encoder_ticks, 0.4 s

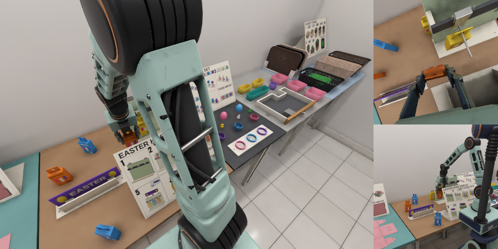R joints -11 17 -3 117 -4 32 17, 507 52 173, 24 -2 -97, -10 -99 0, 54. Torso joints 354. Base. Camera -12 90 694, 60 -40 -70, -55 -83 0
1927,2241,2015,3380,1998,2416,2244,54,354,0,0,2048

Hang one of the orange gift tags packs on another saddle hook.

2066,2170,2014,3469,2066,2395,2029,49,354,0,0,2048
